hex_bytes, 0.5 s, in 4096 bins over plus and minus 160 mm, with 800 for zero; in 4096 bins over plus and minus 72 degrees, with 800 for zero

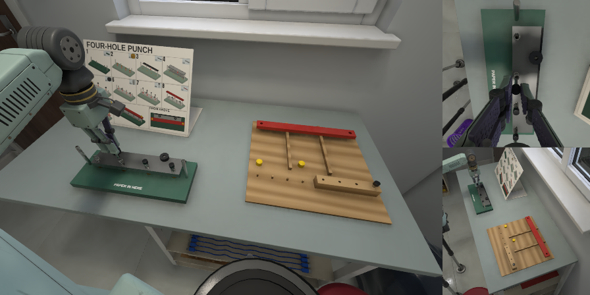R -298 374 362, 0 100 0, 15 0 99, 12. Base. Camera 504, 0 73 69, 100 0 0

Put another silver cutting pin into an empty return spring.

7FA80D87A80E7FF800EFD800800800
